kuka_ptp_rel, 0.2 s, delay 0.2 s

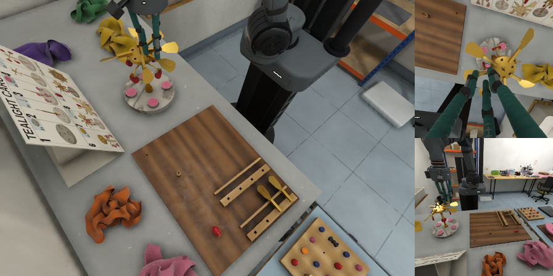R joints -17 56 9 102 -23 80 65, 458 -152 241, 2 -1 -100, 81 -59 2, 27. Torso joints 714. Base. Camera 708 310 700, -35 -29 -89, -75 66 8

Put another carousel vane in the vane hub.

PTP_REL {A1 -4.13, A2 -2.34, A3 -3.11, A4 4.53, A5 0.68, A6 -1.36, A7 -6.63}
GRIP(27.7)
